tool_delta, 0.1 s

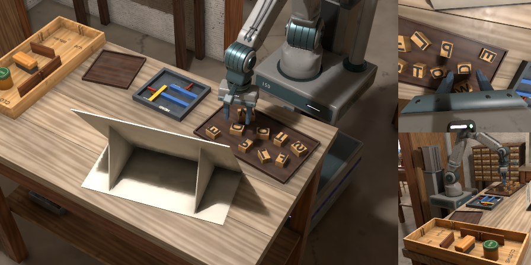R 95 1157 1202, 0 100 0, -95 0 30, 54. Camera 1224, -1 71 70, 100 2 0

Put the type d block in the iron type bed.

R500501518500500503500
